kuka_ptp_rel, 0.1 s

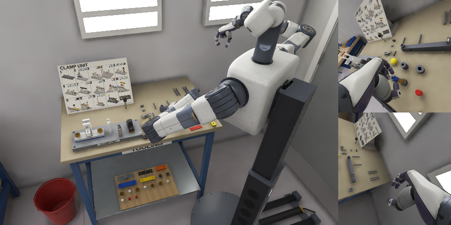R joints 74 93 -56 121 88 -70 20, 449 -401 386, 0 -1 -100, 99 17 0, 36, tips 15 21 124, 24 72 125, 6 72 125, -10 40 66, -22 39 59. L joints 47 19 -87 108 12 -98 99, 450 12 62, 0 -1 -100, -97 -26 0, 15, tips 17 -26 106, 17 -68 108, 6 -44 74, -10 -40 66, -22 -39 60. Torso joints 835. Base. Camera -261 879 1015, 51 -58 -63, -74 -67 2

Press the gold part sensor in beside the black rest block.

R: PTP_REL {A1 -0.07, A2 0.05, A3 -0.09, A4 0.02, A5 -0.05, A6 0.15, A7 -0.01}
R: GRIP(35.7)
L: PTP_REL {A1 0.21, A2 -0.08, A3 -0.76, A4 -0.78, A5 0.05, A6 0.81, A7 0.58}
L: GRIP(15.6)
